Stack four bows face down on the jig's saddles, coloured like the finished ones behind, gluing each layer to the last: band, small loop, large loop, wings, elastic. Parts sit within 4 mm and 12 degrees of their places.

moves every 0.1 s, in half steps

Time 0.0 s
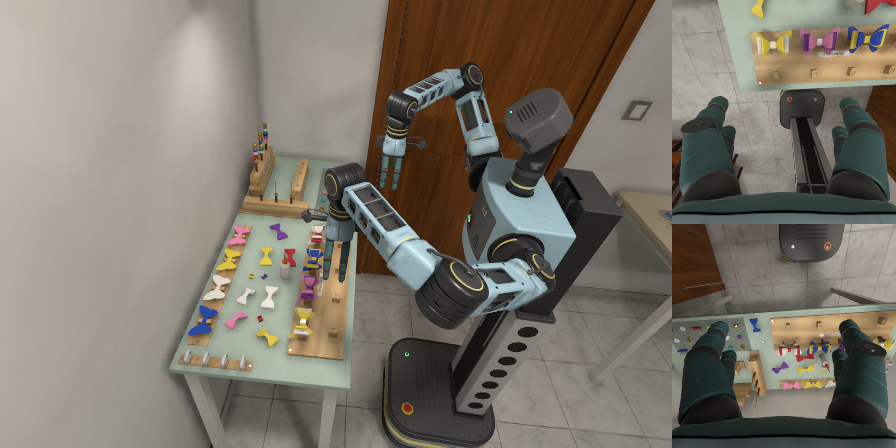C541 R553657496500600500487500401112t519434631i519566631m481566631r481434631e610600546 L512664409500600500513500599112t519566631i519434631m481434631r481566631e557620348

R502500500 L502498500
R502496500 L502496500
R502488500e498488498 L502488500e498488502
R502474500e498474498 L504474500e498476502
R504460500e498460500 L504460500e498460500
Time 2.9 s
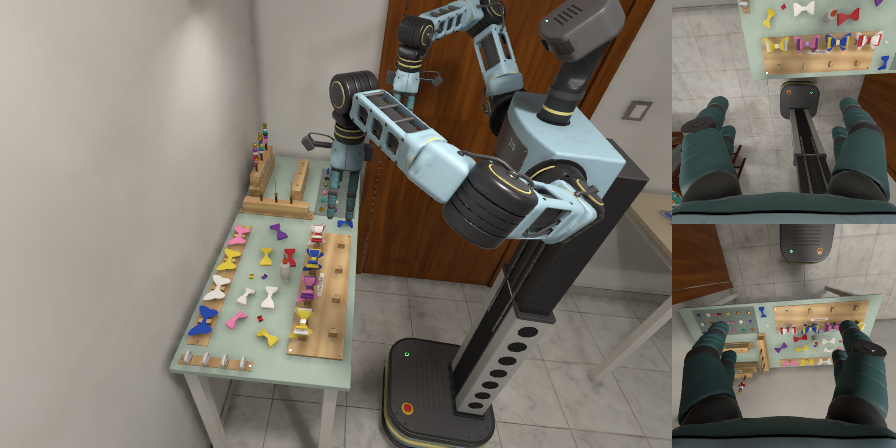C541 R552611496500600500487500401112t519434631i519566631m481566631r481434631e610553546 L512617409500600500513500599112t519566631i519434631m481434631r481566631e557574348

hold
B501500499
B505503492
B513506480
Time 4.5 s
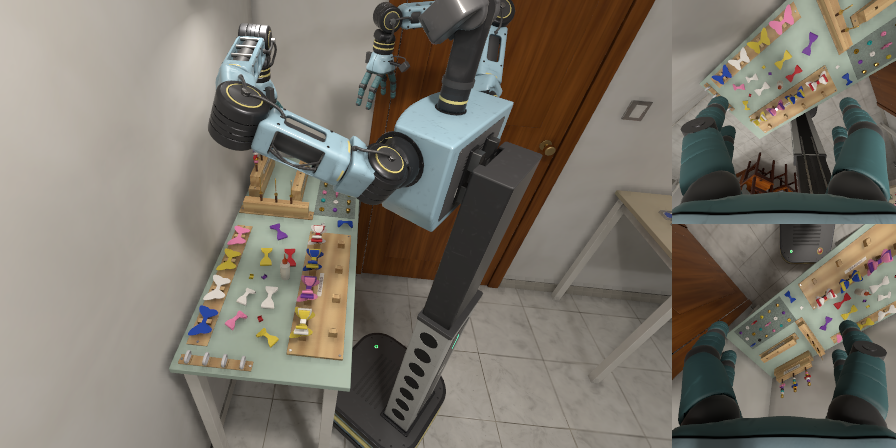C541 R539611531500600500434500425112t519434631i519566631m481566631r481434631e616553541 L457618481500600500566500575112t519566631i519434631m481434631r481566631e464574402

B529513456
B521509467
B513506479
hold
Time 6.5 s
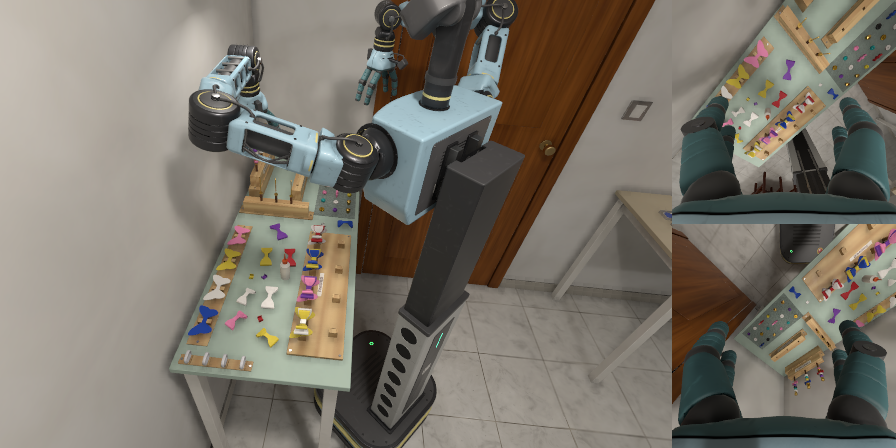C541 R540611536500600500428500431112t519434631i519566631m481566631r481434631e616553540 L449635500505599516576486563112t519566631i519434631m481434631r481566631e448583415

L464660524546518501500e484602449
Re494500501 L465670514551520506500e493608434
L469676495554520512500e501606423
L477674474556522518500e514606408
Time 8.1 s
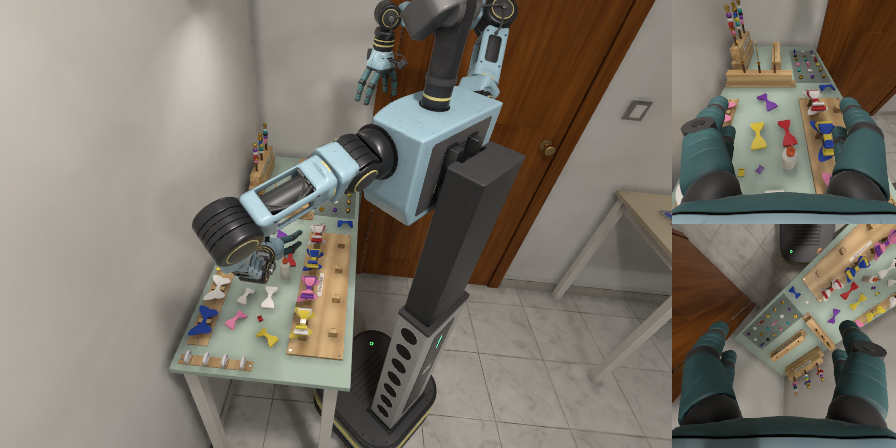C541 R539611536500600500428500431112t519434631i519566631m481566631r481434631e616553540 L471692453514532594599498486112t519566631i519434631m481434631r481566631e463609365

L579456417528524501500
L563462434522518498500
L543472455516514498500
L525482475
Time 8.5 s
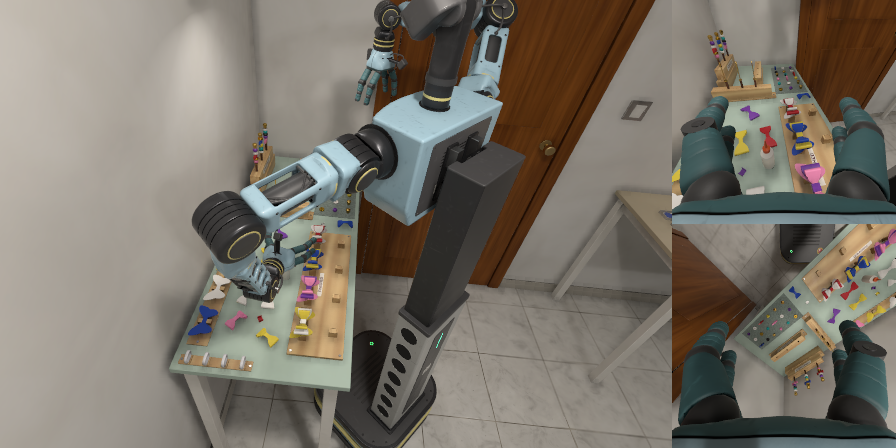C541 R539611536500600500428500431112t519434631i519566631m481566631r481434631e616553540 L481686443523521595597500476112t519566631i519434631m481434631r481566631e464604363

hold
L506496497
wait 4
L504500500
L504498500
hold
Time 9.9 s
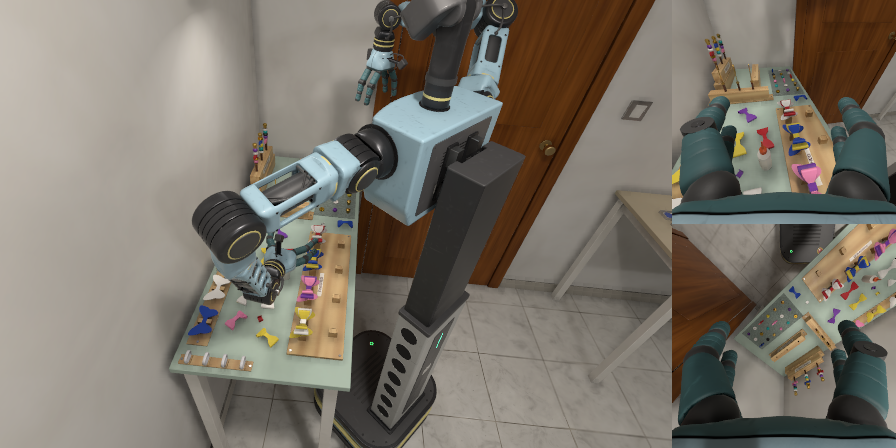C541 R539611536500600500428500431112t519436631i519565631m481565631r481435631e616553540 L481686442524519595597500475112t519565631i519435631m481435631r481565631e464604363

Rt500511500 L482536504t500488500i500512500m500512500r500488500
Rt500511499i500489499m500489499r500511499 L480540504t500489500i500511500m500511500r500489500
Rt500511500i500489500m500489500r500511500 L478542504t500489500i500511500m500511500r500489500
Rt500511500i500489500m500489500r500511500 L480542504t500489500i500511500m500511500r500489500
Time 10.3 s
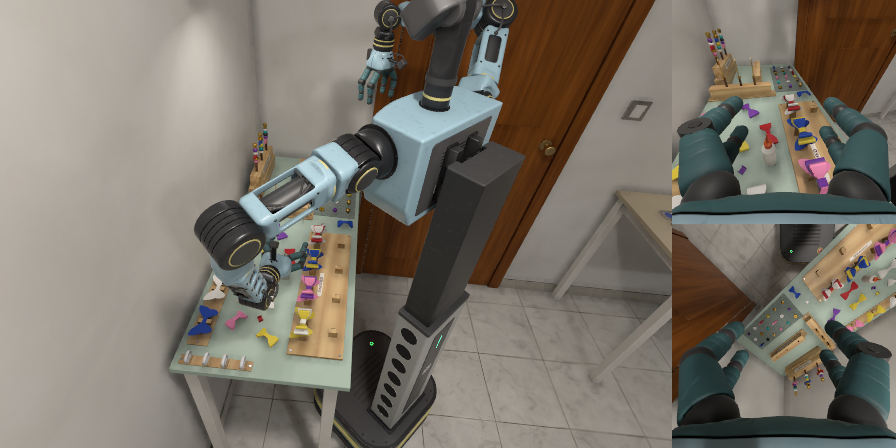C541 R539611536500600500428500431080t519453631i519549631m481549631r481451631e616553540 L478693443525519595597500475080t519547631i519451631m481451631r481549631e464610365

Rt500512500i500488500m500488500r500512500 L480544504500498500500t500489500i500511500m500511500r500489500
Rt500512500i500489500m500489500r500511500 L480544504t500489500i500511500m500511500r500489500
Rt500512500i500489500m500489500r500511500 L480544504t500495500i500511500m500511500r500489500
Rt500512500i500488500m500488500r500512500 L480544504500500500500t500495500i500504500m500504500r500496500
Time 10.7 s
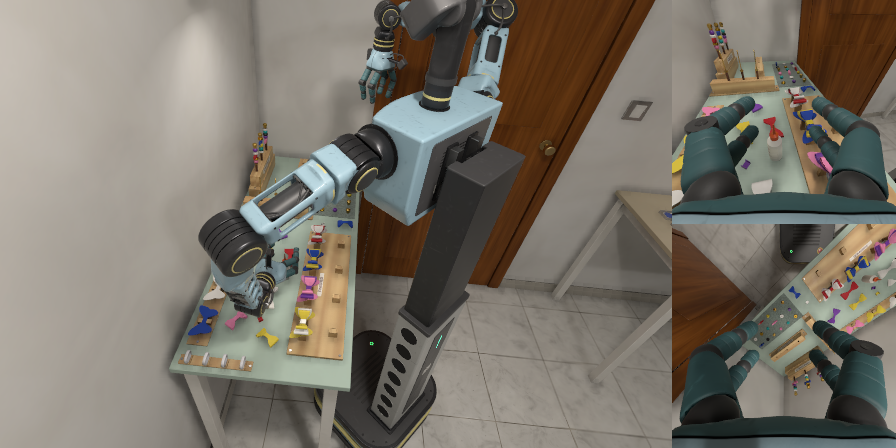C541 R539611536500600500428500431053t519467631i519536631m481536631r481464631e616553540 L474700444524519595597500475057t519537631i519463632m481463632r481537631e463617367

Rt500512500i500488500m500488500r500512500 L483546506t500496500i500505500m500505500r500495500
Rt500512500i500488500m500488500r500512500 L487546506t500495499i500506499m500506499r500494499
Rt500505500i500489500m500489500r500511500 L489546505t500485496i500524494m500524494r500476494
Rt500504500i500494500m500494500r500506500 L493546505t500494499i500508499m500508499r500492499
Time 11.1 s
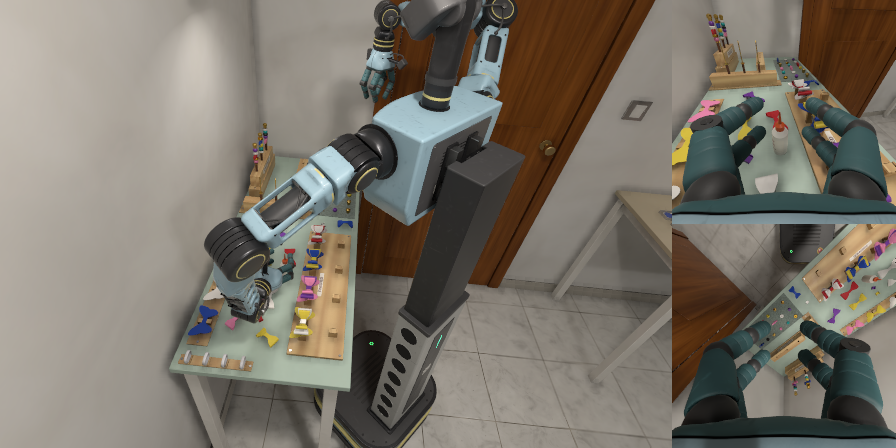C541 R539611536500600500428500431028t519479631i519523631m481523631r481477631e616553540 L471708445525518595597500475034t519526629i519476629m481476629r481524629e464624370

Ri500498499m500498499r500502499 L494548505t500503501i500496501m500496501r500504501
Rt500508498i500490497m500490497r500510497 L496548504
Rt500501500i500498500m500498500r500502500 L498550504
L500548504i500496500m500496500r500504500
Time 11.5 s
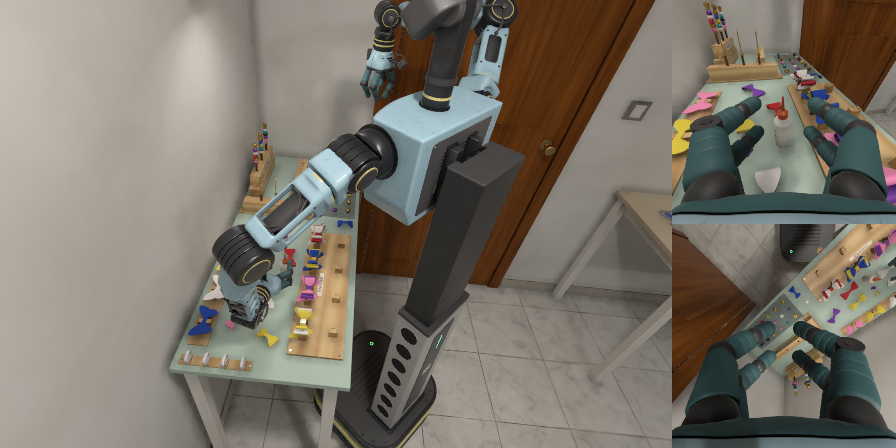C541 R539611536500600500428500431019t519483631i519518630m481518630r481482630e616553540 L470716446525518595597500475048t519532631i519468631m481468631r481532631e465631374

L503550506
L503548506
L503546506
L502540504
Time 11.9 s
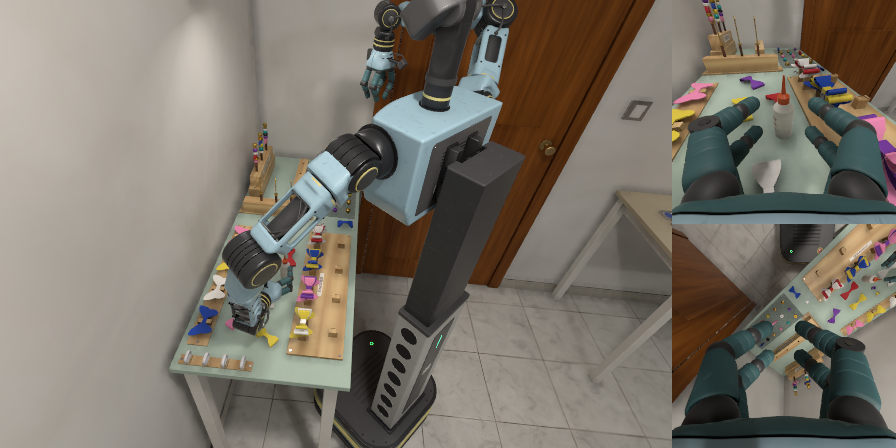C541 R539611536500600500428500431022t519481631i519519631m481519631r481481631e616553540 L470724447525518595597500475049t519533631i519467631m481467631r481533631e468639379

L502528504
hold
hold
hold
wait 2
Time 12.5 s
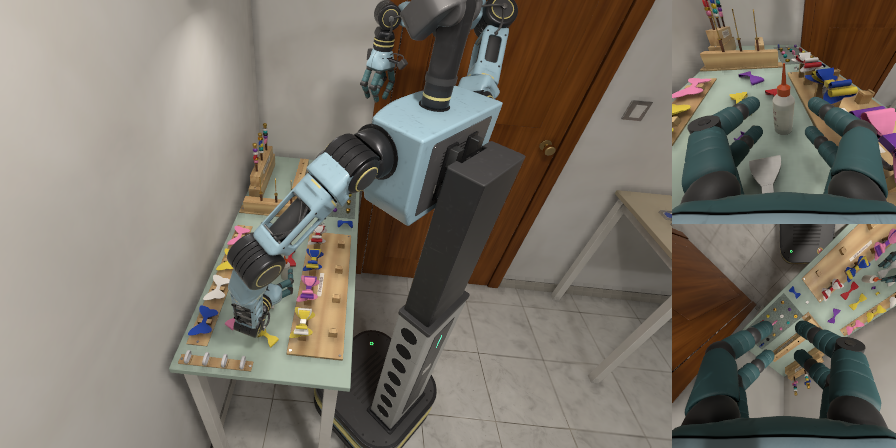C541 R539611536500600500428500431022t519481631i519519631m481519631r481481631e616553540 L470727447524519595597500475049t519533631i519467631m481467631r481533631e469642381

hold
R504500500
R506498497
hold
hold
R504500500
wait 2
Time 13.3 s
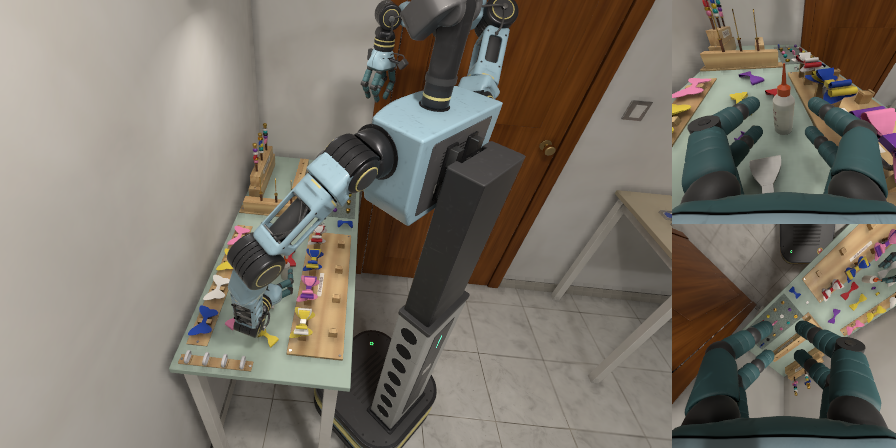C541 R540611536500600500428500431022t519481631i519519631m481519631r481481631e616553540 L470727447524519595597500475049t519533631i519467631m481467631r481533631e469642381

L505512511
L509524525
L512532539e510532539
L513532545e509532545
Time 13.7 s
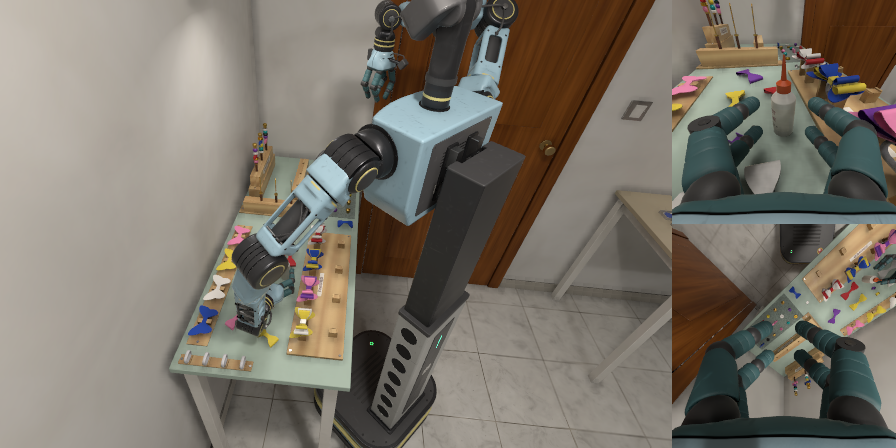C541 R540611536500600500428500431022t519481631i519519631m481519631r481481631e616553540 L472731451525518595597500475049t519533631i519467631m481467631r481533631e471645384

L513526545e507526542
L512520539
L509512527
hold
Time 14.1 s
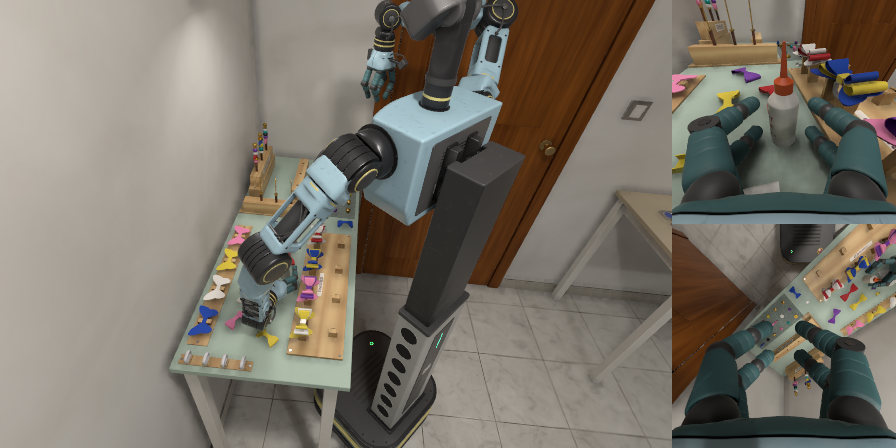C541 R540611536500600500428500431022t519481631i519519631m481519631r481481631e616553540 L473734457525518595597500475049t519533631i519467631m481467631r481533631e472649390

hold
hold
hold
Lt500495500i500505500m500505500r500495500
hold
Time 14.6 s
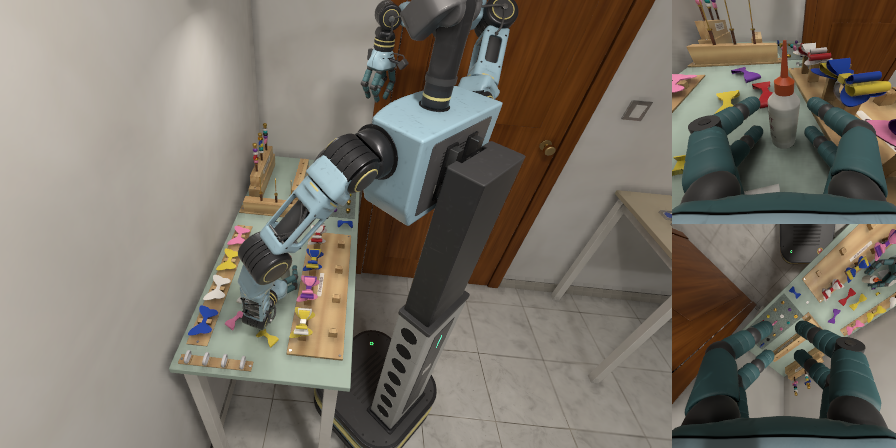C541 R540611536500600500428500431022t519481631i519519631m481519631r481481631e616554540 L473734457524519595597500475046t519530631i519469631m481469631r481531631e472650391

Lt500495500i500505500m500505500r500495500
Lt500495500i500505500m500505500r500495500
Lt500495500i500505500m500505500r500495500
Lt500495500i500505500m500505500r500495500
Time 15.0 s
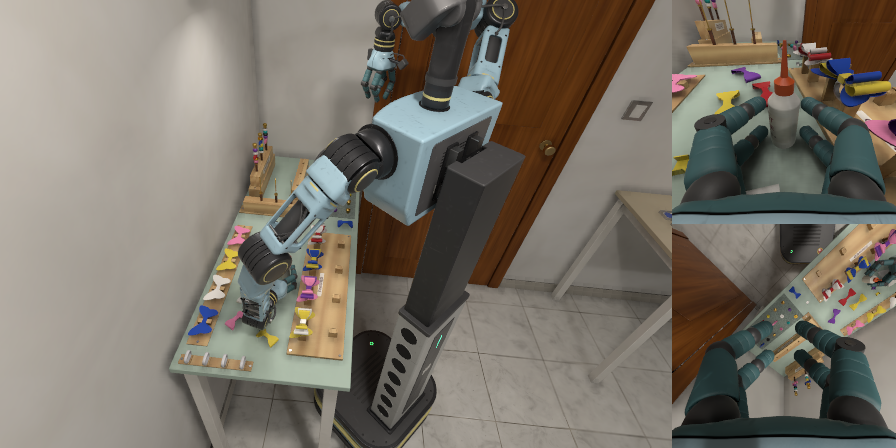C541 R540611536500600500428500431022t519481631i519519631m481519631r481481631e616554540 L473734457524519595597500475034t519524631i519474631m481474631r481526631e472650391

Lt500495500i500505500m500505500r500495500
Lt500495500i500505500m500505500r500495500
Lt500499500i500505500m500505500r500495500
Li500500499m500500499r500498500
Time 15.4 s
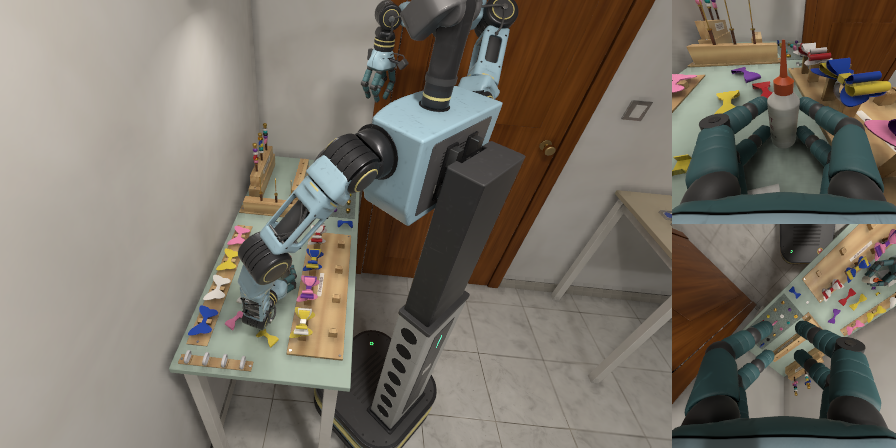C541 R540611536500600500428500431022t519481631i519519631m481519631r481481631e616554540 L473734457524519595597500475029t519522632i519477632m481477632r481522631e472650391

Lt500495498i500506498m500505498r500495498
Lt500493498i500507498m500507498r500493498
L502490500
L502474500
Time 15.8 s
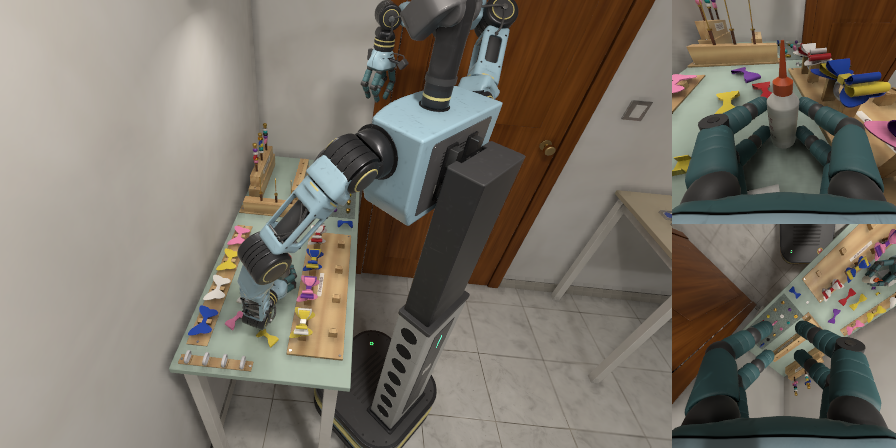C541 R540611536500600500428500431022t519481631i519519631m481519631r481481631e616554540 L473733457524519595597500475027t519521631i519477631m481478631r481521631e472649390

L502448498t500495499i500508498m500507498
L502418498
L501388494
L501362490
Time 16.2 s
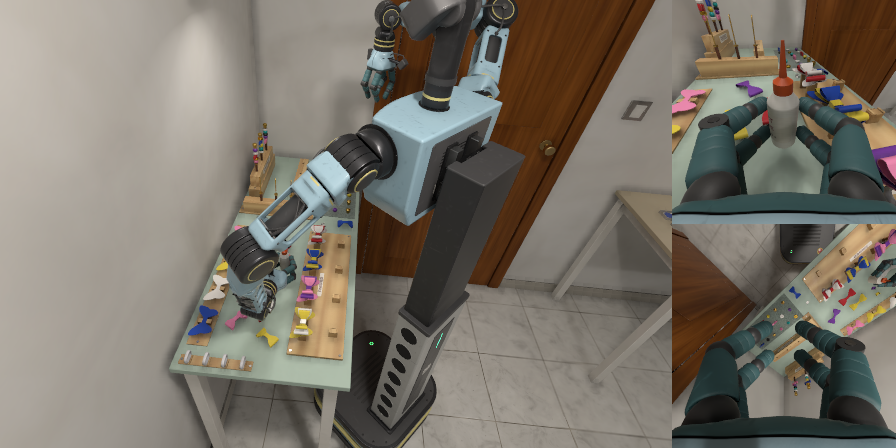C541 R540611536500600500428500431022t519481631i519519631m481519631r481481631e616554540 L473720457524520595597500476027t519521631i519477631m481478631r481521631e466639382

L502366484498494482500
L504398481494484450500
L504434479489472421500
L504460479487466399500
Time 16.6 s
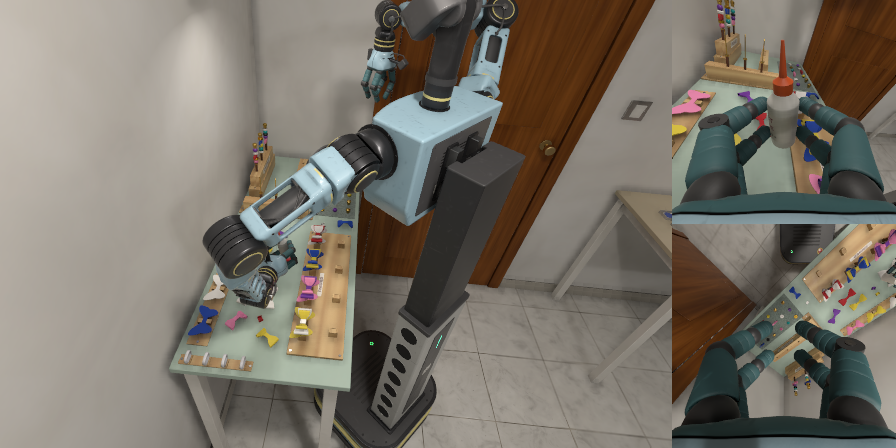C541 R540611536500600500428500431022t519481631i519519631m481519631r481481631e616554540 L473704454519518596595472486027t519521631i519477631m481478631r481521631e462624373

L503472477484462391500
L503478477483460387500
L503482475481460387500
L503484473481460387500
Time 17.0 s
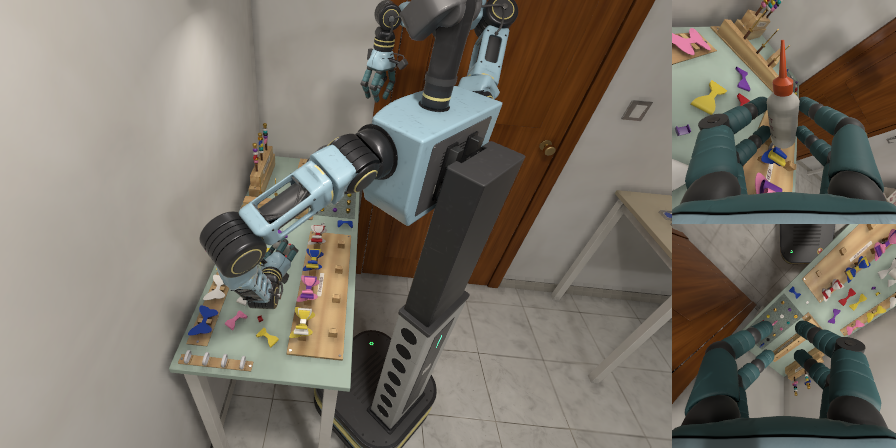C541 R540611536500600500428500431022t519481631i519519631m481519631r481481631e616553540 L473701450509519598560421510027t519521631i519477631m481478631r481521631e463620369

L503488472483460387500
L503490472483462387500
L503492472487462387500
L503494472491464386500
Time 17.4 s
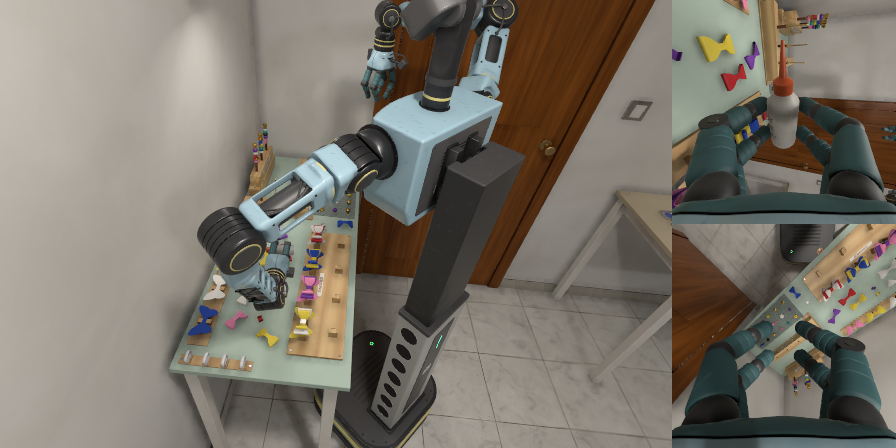C541 R540611536500600500428500431022t519481631i519519631m481519631r481481631e616553540 L473699446502525597497403525027t519521631i519477631m481478631r481521631e463615367

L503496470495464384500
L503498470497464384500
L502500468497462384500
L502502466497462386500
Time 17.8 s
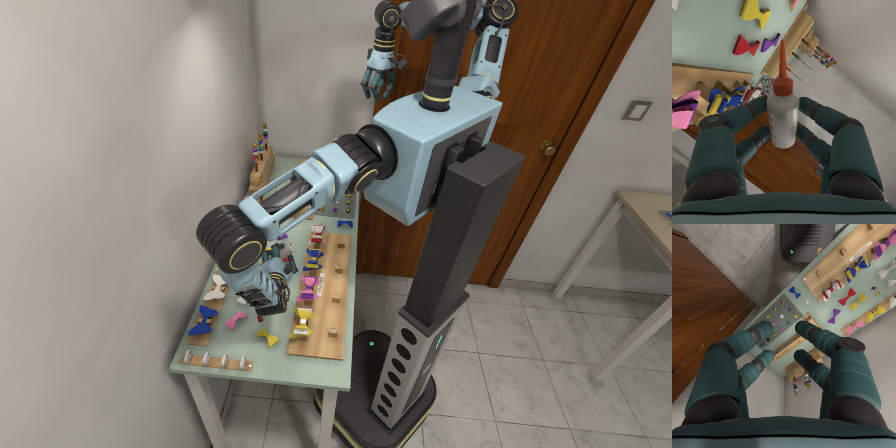C541 R540611536500600500428500431022t519481631i519519631m481519631r481481631e616553540 L473699441499527596434427519027t519521631i519477631m481478631r481521631e464612365

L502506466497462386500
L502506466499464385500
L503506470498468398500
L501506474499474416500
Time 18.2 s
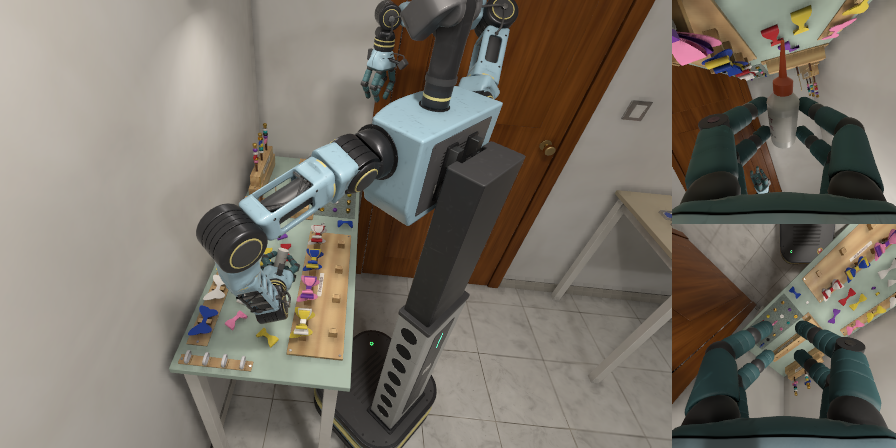C541 R540611536500600500428500431022t519481631i519519631m481519631r481481631e616554540 L473700436497529596404474505027t519521631i519477631m481478631r481521631e464611364

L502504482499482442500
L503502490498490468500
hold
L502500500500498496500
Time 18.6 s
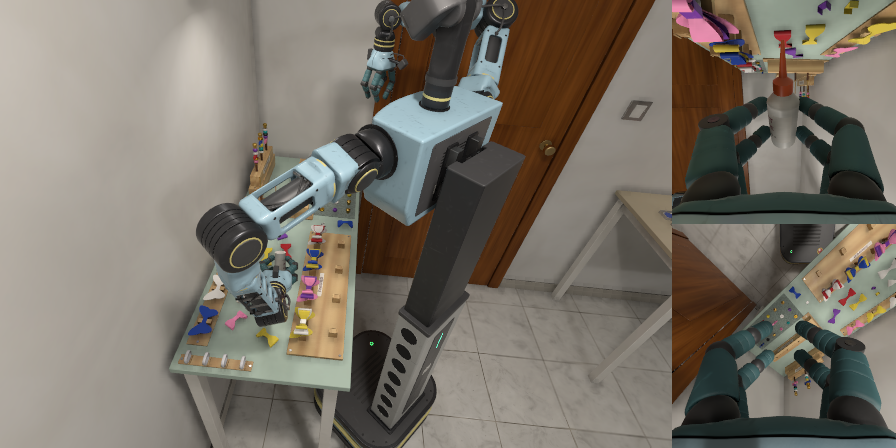C541 R540611536500600500428500431022t519481631i519519631m481519631r481481631e616553540 L473701434497531595400499497027t519521631i519477631m481478631r481521631e464610364

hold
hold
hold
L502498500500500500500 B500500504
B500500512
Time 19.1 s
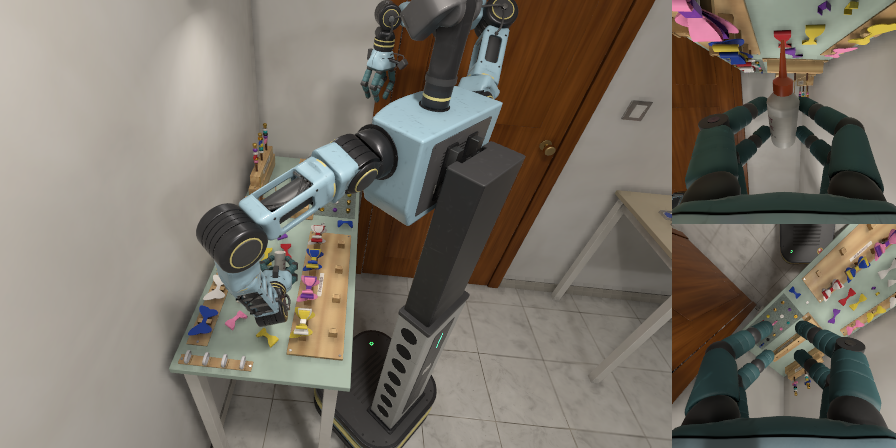C541 R540611536500600500428500431022t519481631i519519631m481519631r481481631e616553540 L473701434497531595400500497027t519521631i519477631m481478631r481521631e464611364

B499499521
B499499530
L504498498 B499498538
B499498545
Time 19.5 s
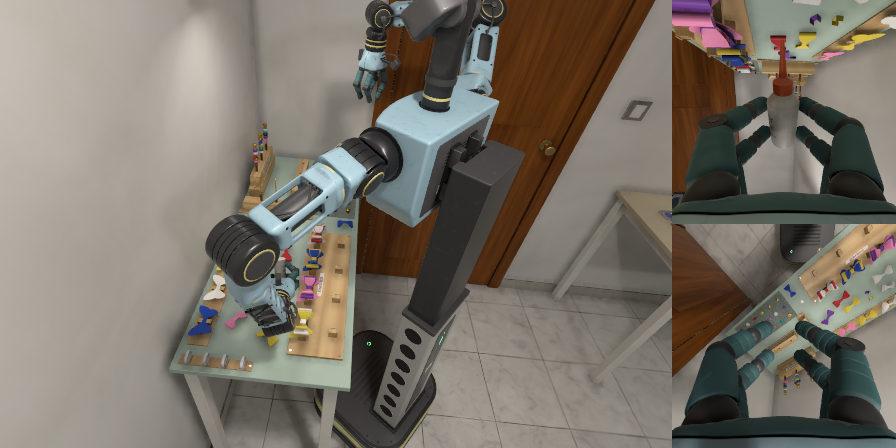C541 R533611534500600500433500426022t519481631i519519631m481519631r481481631e608554544 L474701427490531595401500490027t519521631i519477631m481478631r481521631e472611355

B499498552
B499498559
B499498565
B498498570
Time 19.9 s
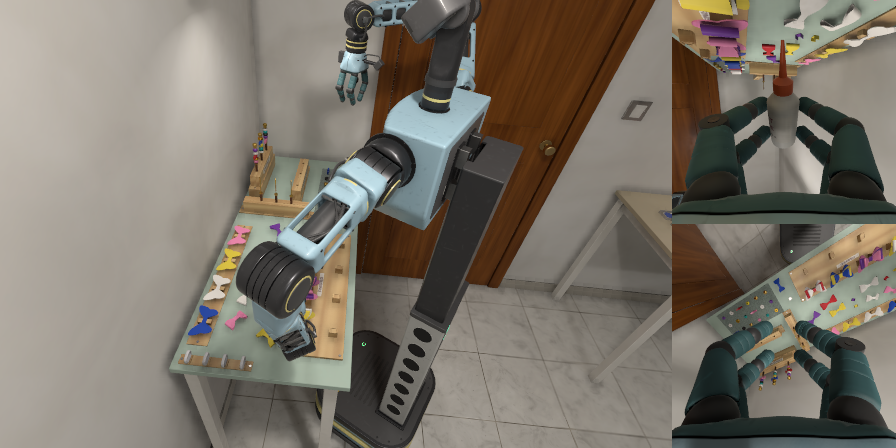C541 R517611526500600500448500415022t519481631i519519631m481519631r481481631e590553549 L479701410473531591404500471027t519521631i519477631m481478631r481521631e488610340

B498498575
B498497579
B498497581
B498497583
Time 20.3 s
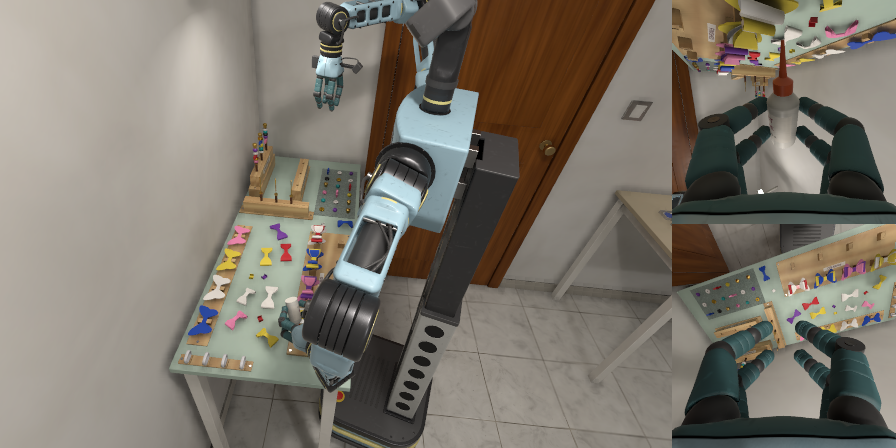C541 R502611514500600500466500406022t519481631i519519631m481519631r481481631e566553551 L487701392455531584412500453027t519521631i519477631m481478631r481521631e514610324

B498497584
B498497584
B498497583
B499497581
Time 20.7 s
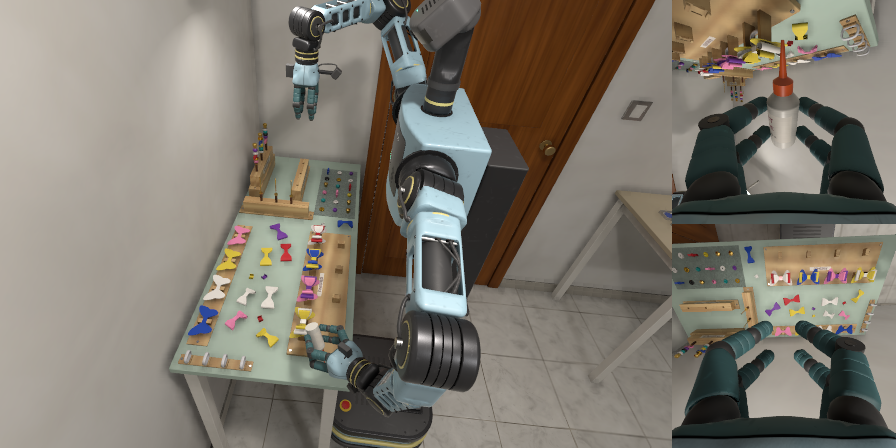C541 R485611493500600500493500400022t519481631i519519631m481519631r481481631e539553547 L505701372434531568428500430027t519521631i519477631m481478631r481521631e545610315

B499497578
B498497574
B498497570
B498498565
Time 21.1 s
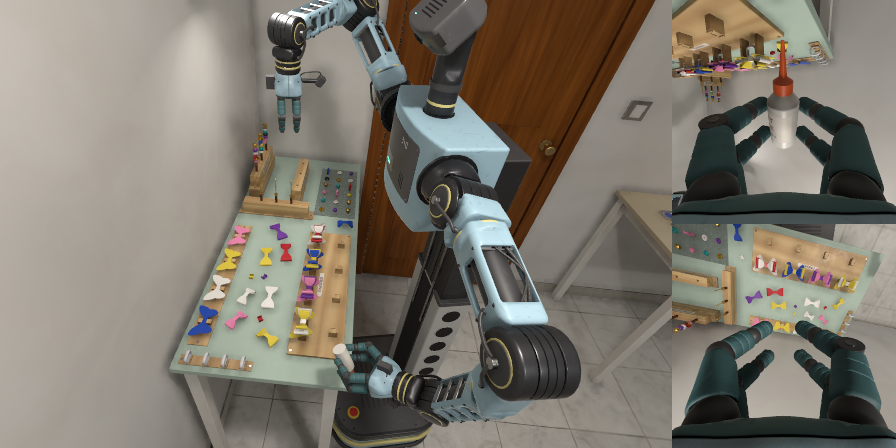C541 R476611473500600500516500401022t519481631i519519631m481519631r481481631e517553538 L522701360420531552446500416027t519521631i519477631m481478631r481521631e574610313

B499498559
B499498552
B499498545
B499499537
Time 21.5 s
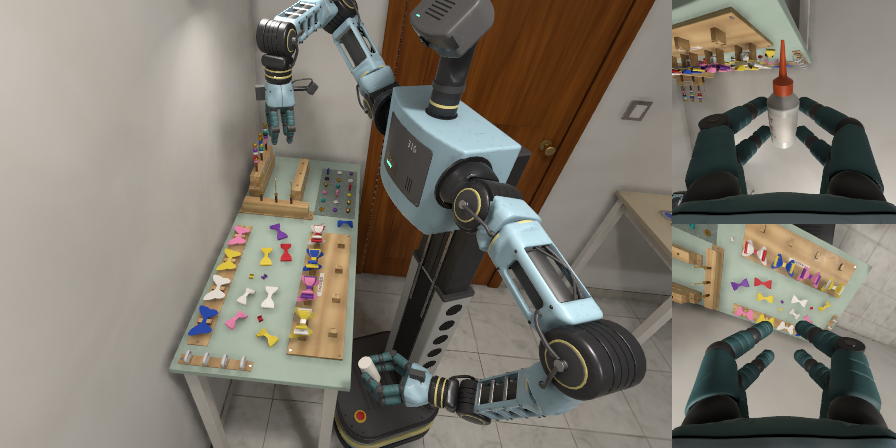C541 R473611458500600500531500405022t519481631i519519631m481519631r481481631e502553529 L536701353413531538460500409027t519521631i519477631m481478631r481521631e595610316

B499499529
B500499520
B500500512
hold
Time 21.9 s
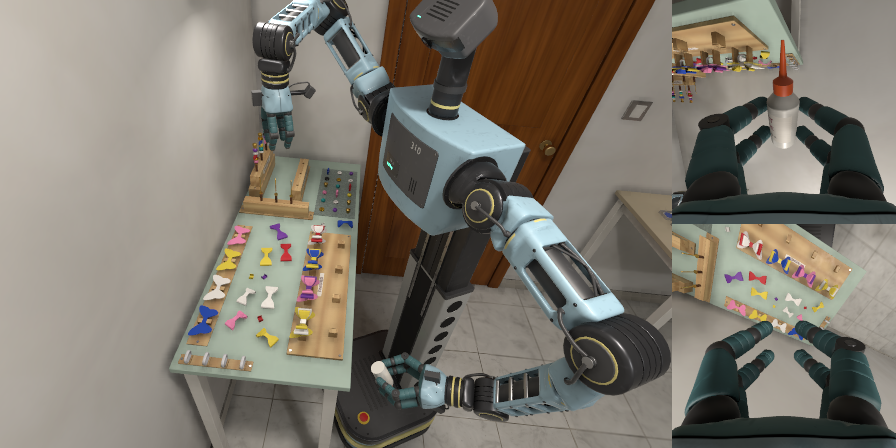C541 R472611452500600500537500407022t519481631i519519631m481519631r481481631e497553524 L542701351411531533465500406027t519521631i519477631m481478631r481521631e604610318

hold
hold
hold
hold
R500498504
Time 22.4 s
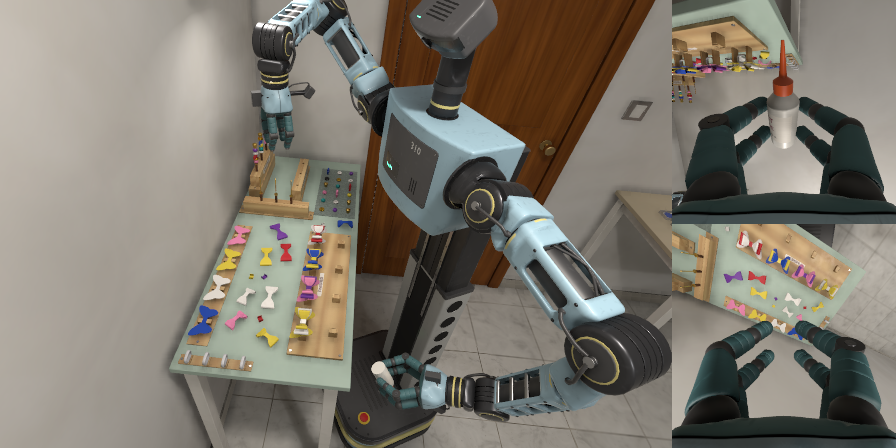C541 R472611452500600500537500407022t519481631i519519631m481519631r481481631e497553524 L542701351411531533466500406027t519521631i519477631m481478631r481521631e604610317

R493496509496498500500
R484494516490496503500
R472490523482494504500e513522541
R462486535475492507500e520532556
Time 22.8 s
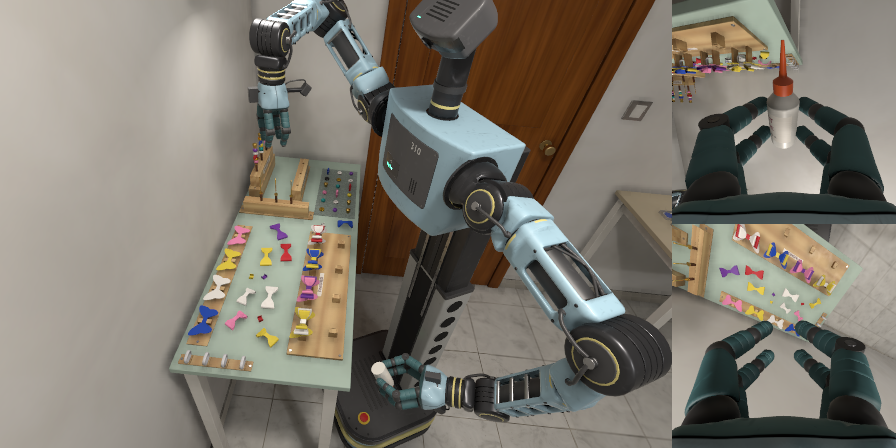C541 R469610453499600494539495408022t519481631i519519631m481519631r481481631e497556527 L542701351411531533466500406027t519521631i519477631m481478631r481521631e604610317

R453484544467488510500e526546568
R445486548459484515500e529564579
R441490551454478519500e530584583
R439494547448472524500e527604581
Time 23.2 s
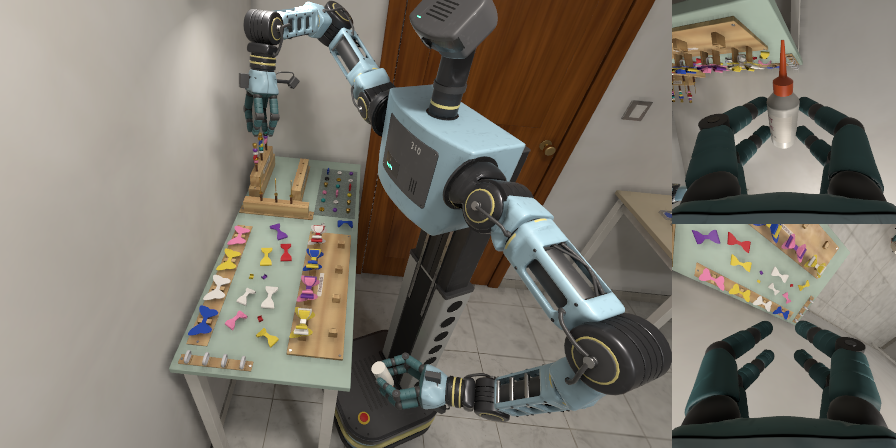C541 R459607461493595471549478416022t519481631i519519631m481519631r481481631e502565540 L542701351411531533466500406027t519521631i519477631m481478631r481521631e604610317

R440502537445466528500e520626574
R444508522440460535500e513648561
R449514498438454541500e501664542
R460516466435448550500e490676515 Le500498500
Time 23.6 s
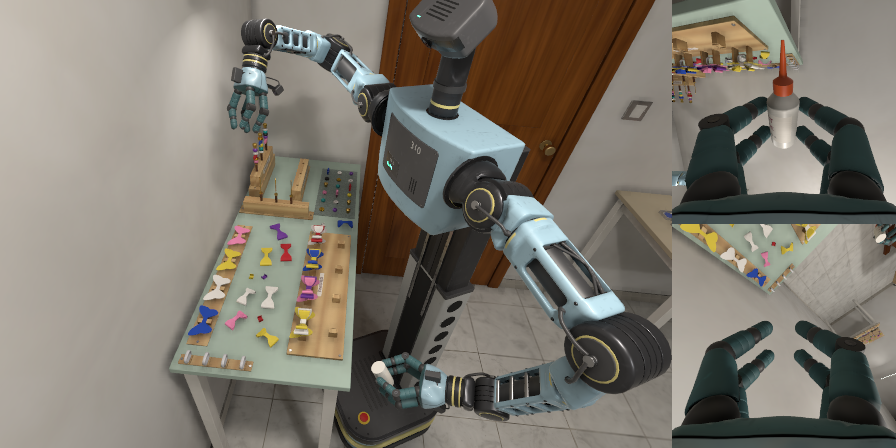C541 R450608463488577438572464441022t519481631i519519631m481519631r481481631e505587551 L542701352411531533466500406027t519521631i519477631m481478631r481521631e604610317

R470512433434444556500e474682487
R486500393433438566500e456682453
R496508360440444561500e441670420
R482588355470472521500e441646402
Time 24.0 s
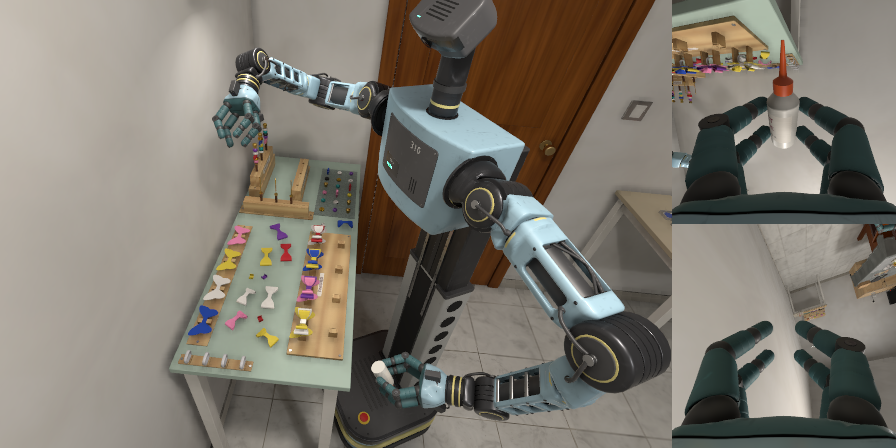C541 R446610446491546412595477479022t519481631i519519631m481519631r481481631e499616546 L542701352411531532466500406027t519521631i519477631m481478631r481521631e604610317

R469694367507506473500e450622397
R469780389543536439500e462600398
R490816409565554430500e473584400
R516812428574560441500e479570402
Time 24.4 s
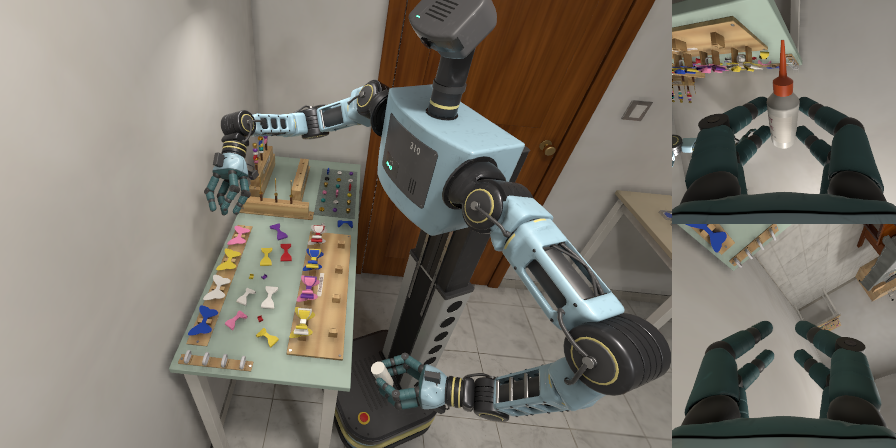C541 R442653427495565424580457458022t519481631i519520631m481520631r481480631e492635529 L542701351411531532466500406027t519521631i519477631m481478631r481521631e604610317

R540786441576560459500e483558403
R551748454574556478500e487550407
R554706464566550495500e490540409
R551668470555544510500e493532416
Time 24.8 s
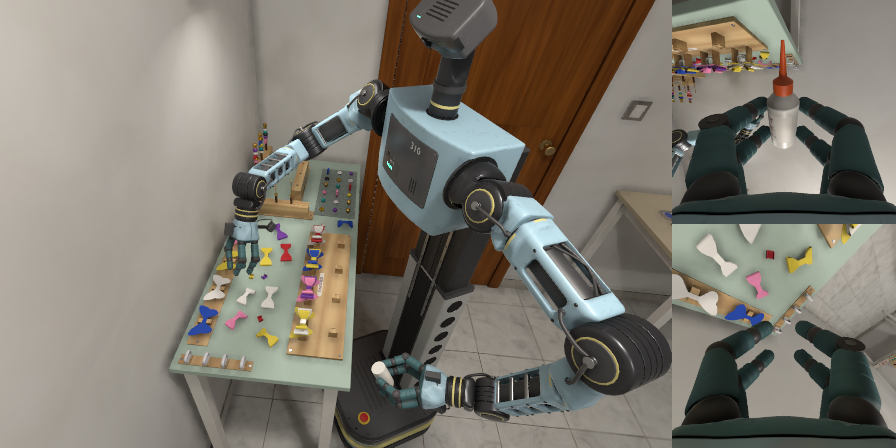C541 R449693419488590457557471423023t519481631i519520631m481520631r481480631e489644513 L542701351411531532466500406027t519521631i519477631m481478631r481521631e604610317

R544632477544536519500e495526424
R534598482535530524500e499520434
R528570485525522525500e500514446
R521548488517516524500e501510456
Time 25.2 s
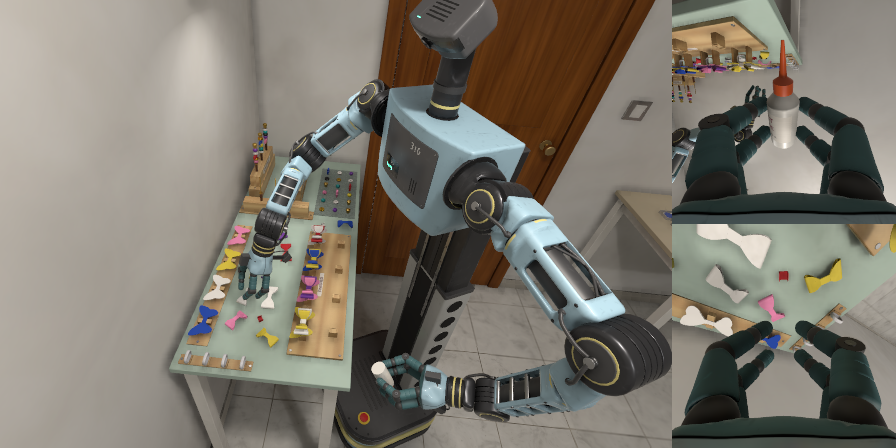C541 R455710415471593478547494412023t519481631i519520631m481520631r481480631e489648502 L542701351411531532466500406027t519521631i519477631m481478631r481521631e604610317

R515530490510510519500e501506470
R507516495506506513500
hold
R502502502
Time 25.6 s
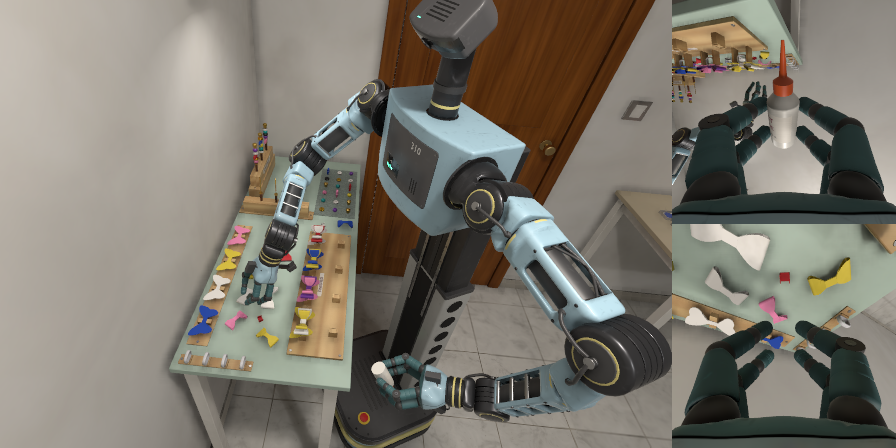C541 R456713414463591483544501410023t519481631i519520631m481520631r481480631e489649498 L542701351411531533466500406027t519521631i519477631m481478631r481521631e604610317

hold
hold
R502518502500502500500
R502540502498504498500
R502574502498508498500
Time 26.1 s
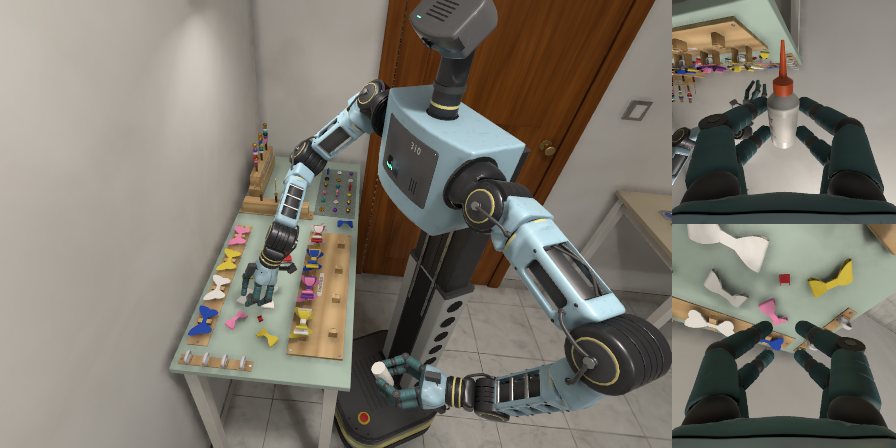C541 R456715414463591483543501410023t519481631i519520631m481520631r481480631e490650497 L542701351411531533466500406027t519521631i519477631m481478631r481521631e604610317

R502598502498510500500
R504604502500508500500
R504592504500506500500
R504572504e515512472
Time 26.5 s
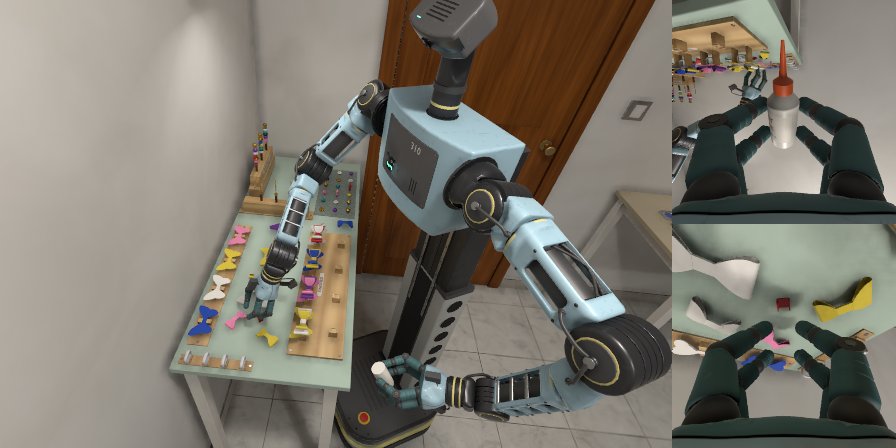C541 R456731414463592485538500408023t519481631i519520631m481520631r481480631e494654492 L542701351411531532466500406027t519521631i519477631m481478631r481521631e604610317

R502550504e506504479
R502530504
hold
hold
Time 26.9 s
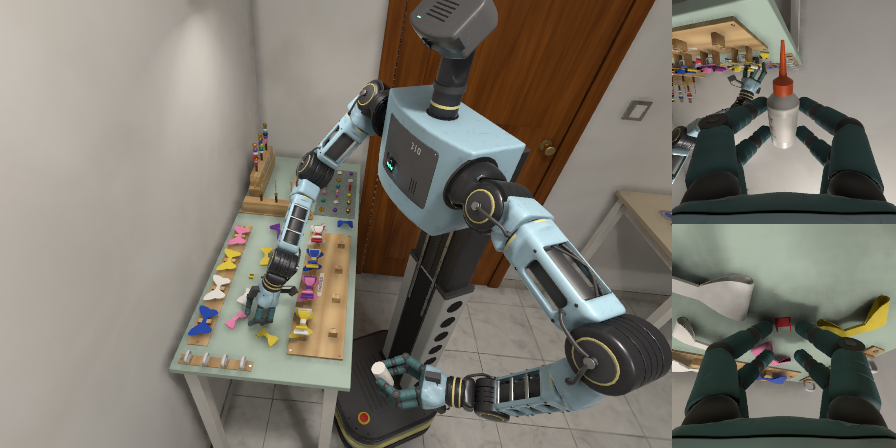C541 R456737414463591485538500407022t518481631i519519631m481520631r481480631e495654489 L542701351411531533466500406027t519521631i519477631m481478631r481521631e604610317

hold
hold
Rt500505500i500495500m500495500r500505500
hold
Rt500505500i500495500m500494500r500506500
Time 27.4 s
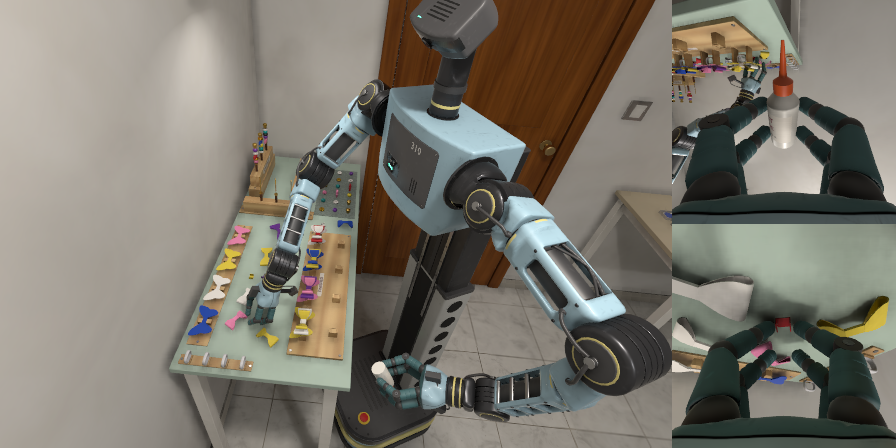C541 R456737414463592485538500407017t518484631i519517631m481516631r481484631e495654489 L542701351411531533466500406027t519521631i519477631m481478631r481521631e604610317

Rt500506500i500494500m500494500r500506500
Rt500506500m500495500r500506500
Rt500504500i500497500m500494500r500506500
Rt500500499i500499499m500494500r500506500
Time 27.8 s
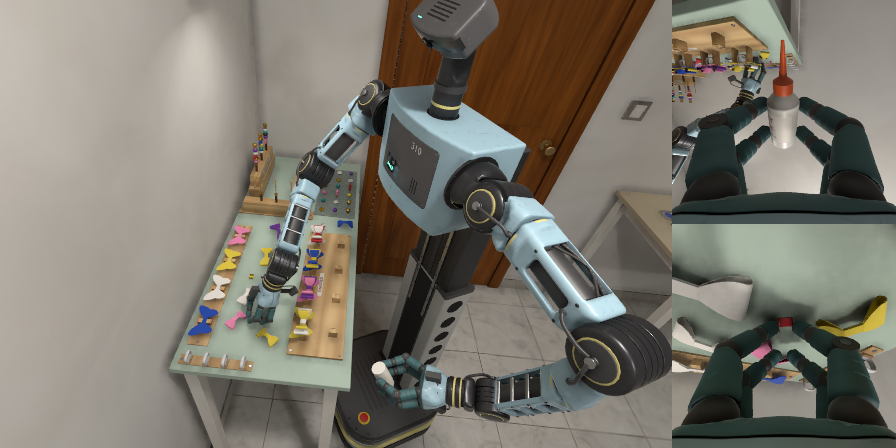C541 R456737414463592484538500407013t518487632i519516632m481510631r481491631e495654489 L542701351411531533466500406027t519521631i519477631m481478631r481521631e604610317

R498504504m500494500r500506500
Rt500504499i500495499m500498499r500502499
Rt500506499i500492498m500496498r500504498
R500494504
R500480504
